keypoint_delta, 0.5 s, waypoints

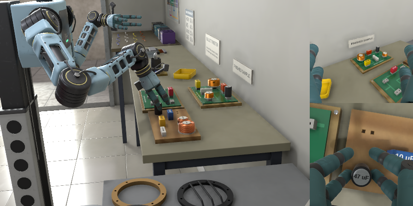R 5 426 1289, 41 90 12, 27 0 -96, 19, tips 19 -18 131, 19 18 131, -19 20 132, -19 -21 132. L -118 171 1785, 88 7 -47, -47 1 -88, 112, tips 19 66 131, 19 -66 131, -19 -66 131, -19 66 131. Base. Camera 483, -1 31 95, 100 5 0

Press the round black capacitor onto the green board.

R516464544499500504501500495t500500500i500500500m500491497r500510497 L500500500 B500500500
